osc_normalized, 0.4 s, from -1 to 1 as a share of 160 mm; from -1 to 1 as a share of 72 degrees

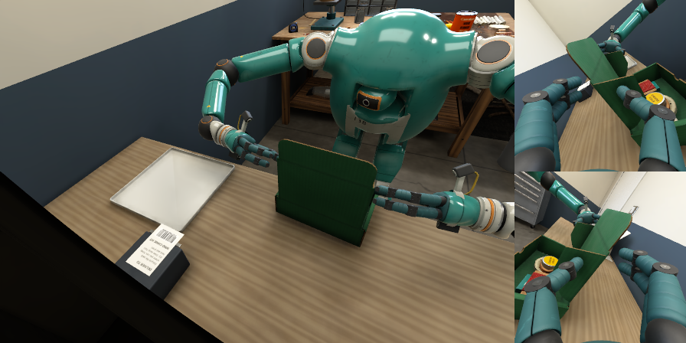R 557 -188 194, 25 97 -1, 78 -19 60, 52, tips 0 -34 145, 12 35 147, -12 35 146. L 575 58 194, 7 -100 -2, -79 -5 -61, 51, tips 0 33 145, 12 -35 147, -12 -35 147. Base. Camera 968 17 576, -63 -39 -67, -46 88 -8

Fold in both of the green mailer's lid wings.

[0.035, 0.013, -0.083, -0.070, 0.348, -0.009, 0.14, 0.000, -0.006, -0.001, 0.000, 0.000, 0.000, 0.000, 0.000, 0.000, 0.036, -0.011, -0.085, 0.128, 0.331, 0.014, 0.12, 0.000, 0.014, 0.001, 0.000, 0.000, 0.000, 0.000, 0.000, 0.000, 0.000, 0.000, 0.000]
